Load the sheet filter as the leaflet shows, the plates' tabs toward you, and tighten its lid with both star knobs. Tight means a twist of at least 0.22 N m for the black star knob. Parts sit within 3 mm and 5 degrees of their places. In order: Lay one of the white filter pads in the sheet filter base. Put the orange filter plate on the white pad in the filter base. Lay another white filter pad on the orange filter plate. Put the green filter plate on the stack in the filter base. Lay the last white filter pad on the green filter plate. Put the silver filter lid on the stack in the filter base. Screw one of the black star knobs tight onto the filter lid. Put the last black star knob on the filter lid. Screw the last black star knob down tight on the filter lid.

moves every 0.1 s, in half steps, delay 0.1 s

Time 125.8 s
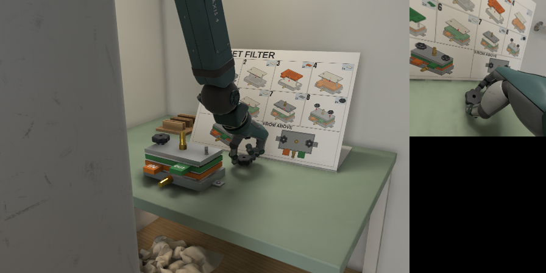C518 R524584461485593534591500542024t515519624i515573625m506544574e484457400

R500498500t501516497i501487497
R500484500m500500497
R499464498t501516497i502485497m500500497
R487436487m500500497
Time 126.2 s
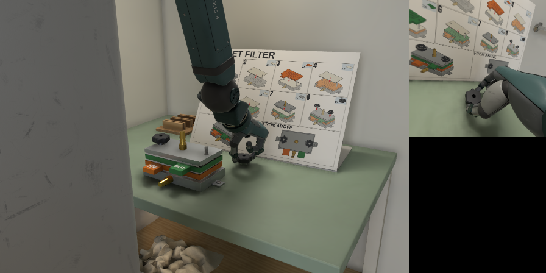C518 R524582461485593534591500542021t515522624i515572625m506544571e484456400

R471418471m500500497
R448414450500498500500m500500497
R429424432
R417440420m500500497
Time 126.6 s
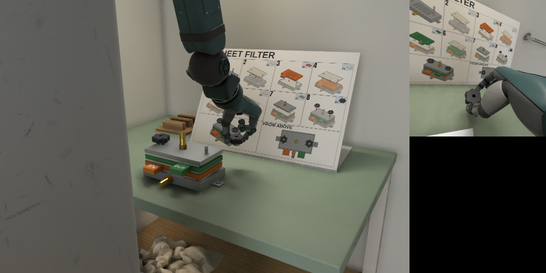C518 R517566454485593534591499543021t515522624i516572625m506544567e482439397

R417456420498496501500
R433480438m500500497
R455498460
R476504482
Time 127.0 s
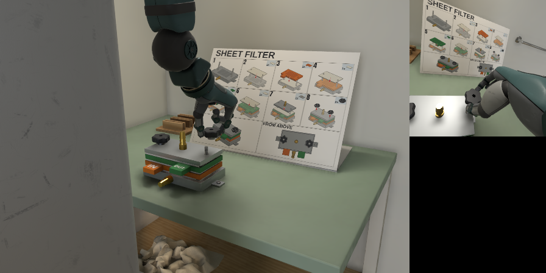C518 R503559439484593533590499544021t515522624i516572625m507544564e477425394

hold
hold
hold
hold
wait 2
